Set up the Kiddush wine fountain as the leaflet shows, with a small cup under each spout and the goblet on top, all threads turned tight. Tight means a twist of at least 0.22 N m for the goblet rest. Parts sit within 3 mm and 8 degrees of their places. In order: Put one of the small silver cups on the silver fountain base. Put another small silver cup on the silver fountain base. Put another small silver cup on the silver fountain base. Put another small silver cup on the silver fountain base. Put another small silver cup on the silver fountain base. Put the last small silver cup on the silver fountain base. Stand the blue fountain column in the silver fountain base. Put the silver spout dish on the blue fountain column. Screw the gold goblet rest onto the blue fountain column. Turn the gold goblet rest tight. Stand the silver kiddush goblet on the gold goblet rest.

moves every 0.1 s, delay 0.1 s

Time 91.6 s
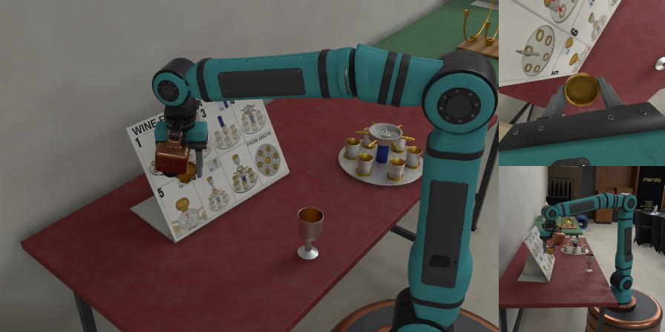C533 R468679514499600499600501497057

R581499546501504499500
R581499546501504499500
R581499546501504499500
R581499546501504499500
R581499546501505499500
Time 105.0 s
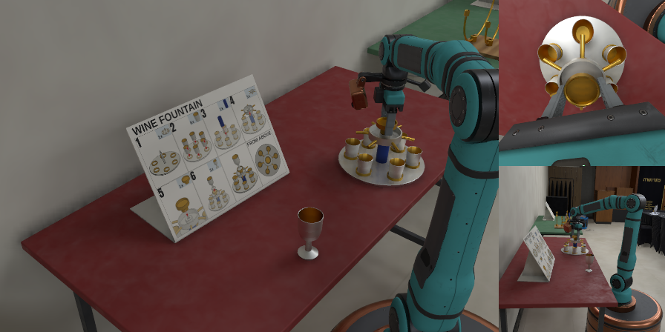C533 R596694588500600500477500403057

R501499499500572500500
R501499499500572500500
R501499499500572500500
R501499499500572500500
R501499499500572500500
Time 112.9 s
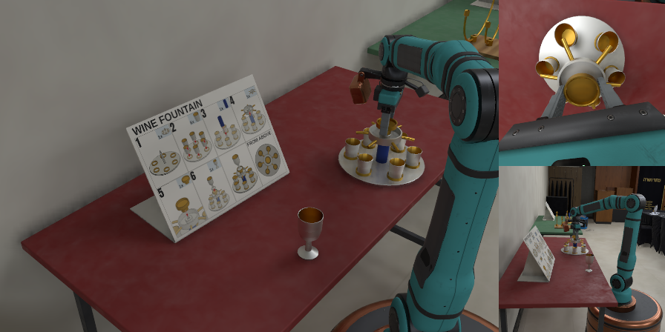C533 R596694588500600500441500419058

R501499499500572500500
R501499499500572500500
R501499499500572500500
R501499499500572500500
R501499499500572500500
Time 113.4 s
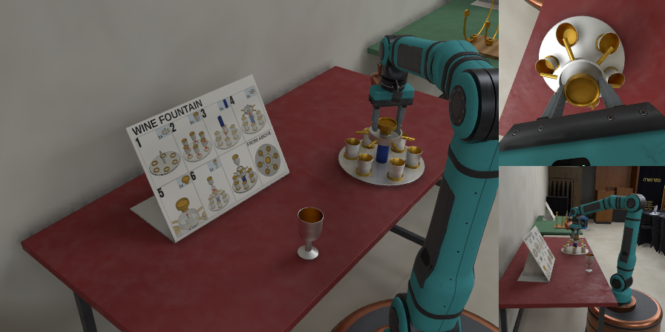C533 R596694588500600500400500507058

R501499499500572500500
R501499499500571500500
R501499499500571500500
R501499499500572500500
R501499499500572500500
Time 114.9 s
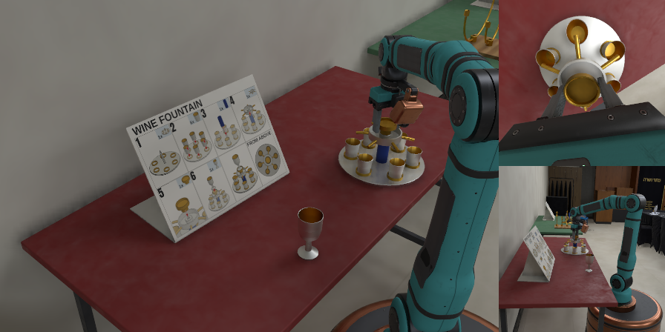C533 R596694588500600500595500531058

hold
hold
hold
R501499499500500500512
hold
hold
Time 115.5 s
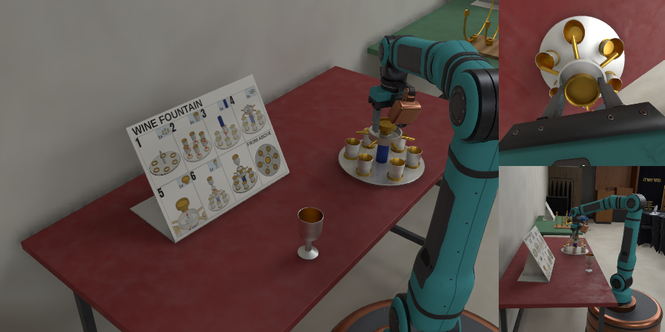C533 R596694588500600500596500529069

hold
R500499499500497500500
R500499499500480500500
R500499499500458500500
R501499499500441500500
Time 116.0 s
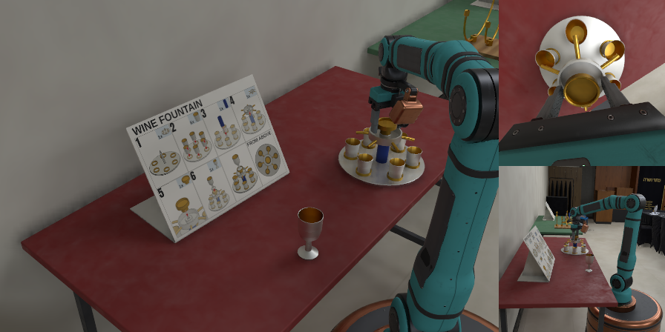C533 R596694588500600500592500539070

R501499499500432500500
R501498499500429500500
R500498499500428500500
R500498498500428500500
R500499498500428500500
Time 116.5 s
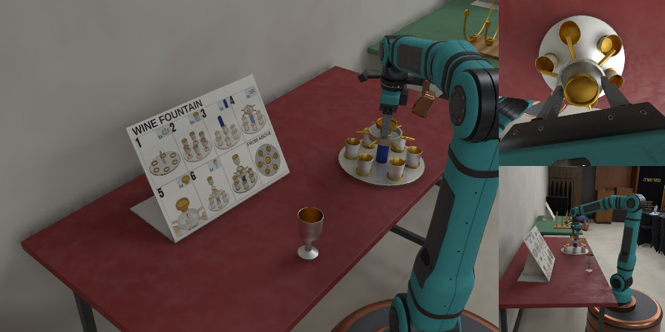C533 R596694588500600500522500598070

R501499499500428500500
R501499499500428500500
R501499499500428500500
R501499499500428501500
R501499499500428501500
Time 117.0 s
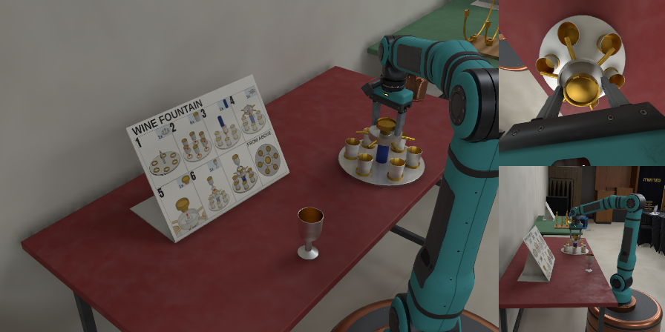C533 R596694588500600499422501563070

R501499499500428501500
R500499499501429500500
R500499499501429500500
R500499499500428500500
R501499499500428500500
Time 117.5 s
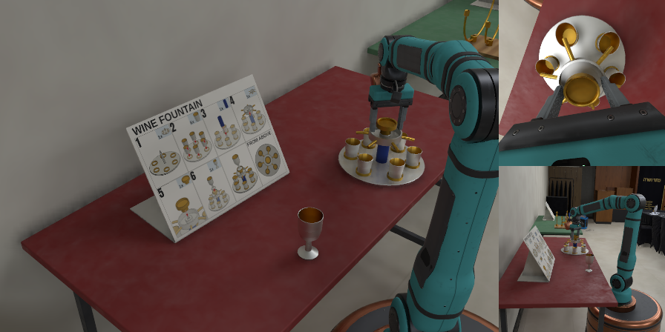C533 R596694588500600500402500478070

R501499499500428501500
R501498499500428501500
R501498499500428501500
R501498499500428500500
R501499499500428500500
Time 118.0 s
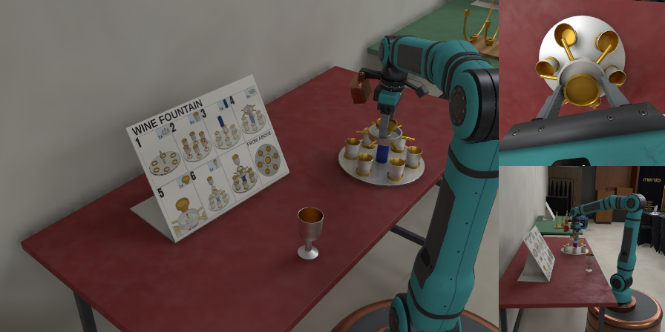C533 R596694588500600500467500406070

R500499499500428500500
R500499499500428500500
R500499499500428500500
R501499499500428500500
R501499499500428500500
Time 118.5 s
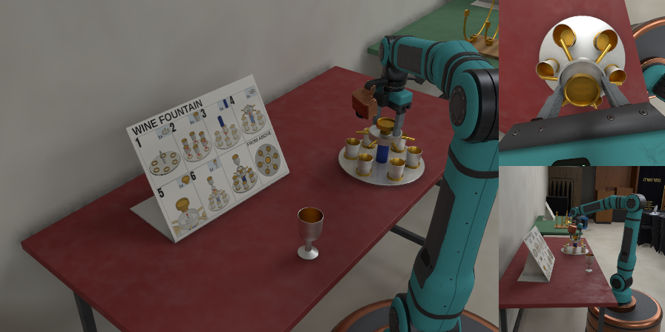C533 R596694588500600500570500428070

R501499499500437500500
R501499499500457500500
R500499499500478500482
hold
hold
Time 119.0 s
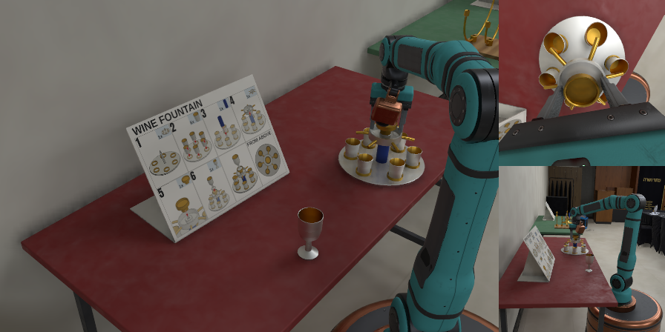C533 R596694588500600500597500478057

hold
hold
R501498498500500499493
hold
R501498498500500499504
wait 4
R501499498500523500500
R501499498500545500500
R501499498500563500500
R501499498500569500500
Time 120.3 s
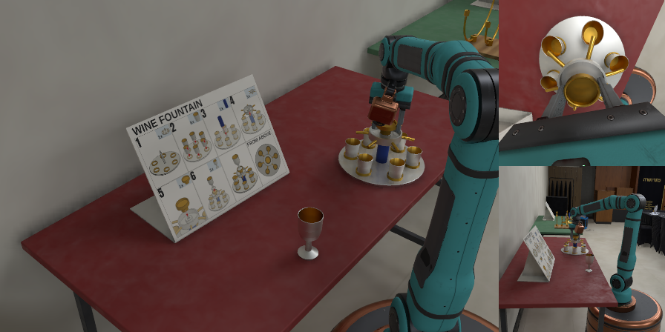C533 R596694588500600500592500460057

R501499499500571500500
R500499499500572500500
R500499499500573500500
R500499499500573500500
R500499499500572500500
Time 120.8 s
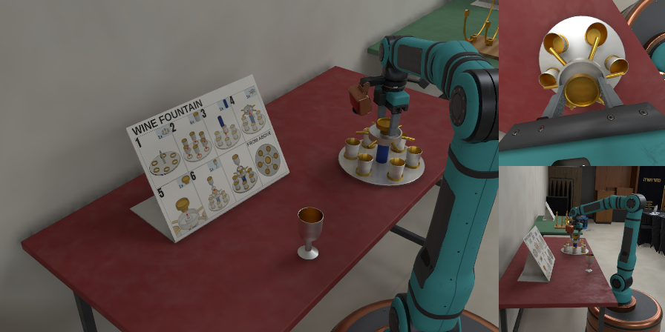C533 R596694588500600500508500400057

R500499499500572500500
R500499499500572500500
R500499499500572500500
R500499499500572501500
R501499499500572500500
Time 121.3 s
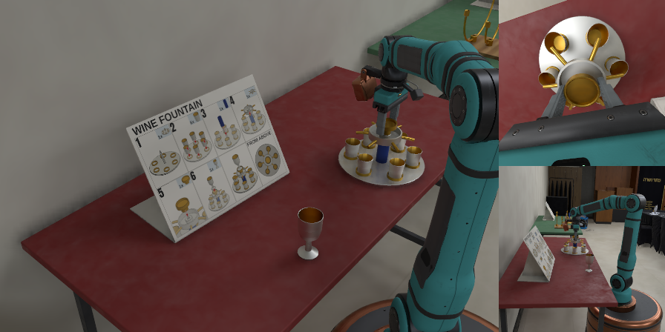C533 R596695588500600500420500440057

R501499499500572500500
R501499499500572500500
R501499499500572500500
R501499499501572500500
R501499499501572500500
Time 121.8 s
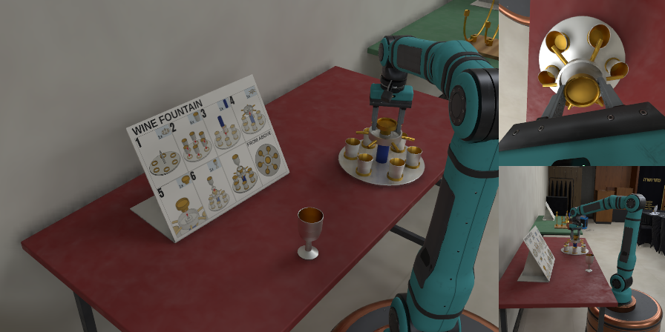C533 R596695588500600500407500536057

R501499499501572500500
R501499499500572500500
R501499499500572500500
R501499499500572500500
R501499499500572500500
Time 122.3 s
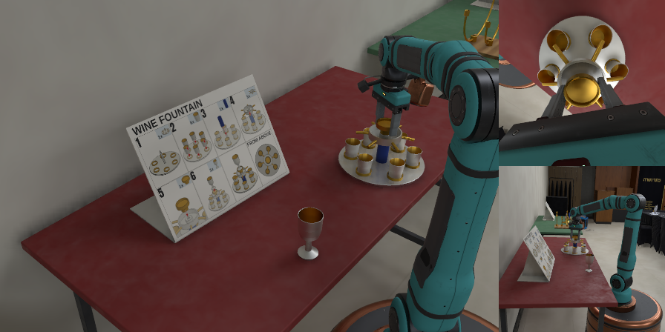C533 R596695588500600500471500596057

R501499499500572500500
R501499499500572500500
R501499499500572500500
R501499499500572500500
R501499499500562500500
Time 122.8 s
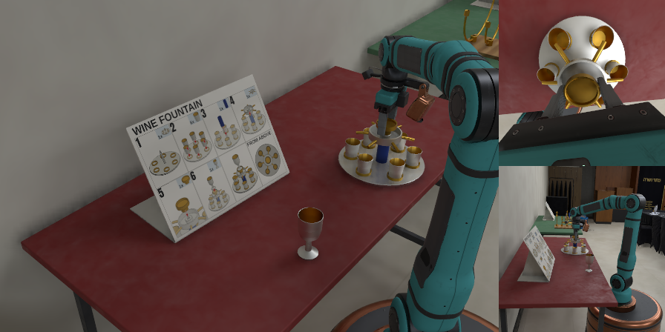C533 R596695588500600500573500569057

R501499499500541500500
hold
hold
hold
hold
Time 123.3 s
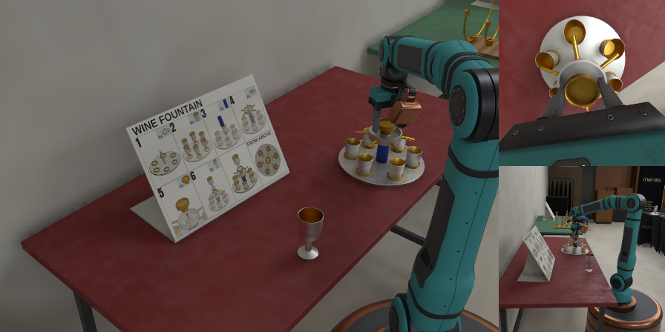C533 R596695588500600500596500530057

R501499498500500500512
hold
hold
hold
R501499499500497500500
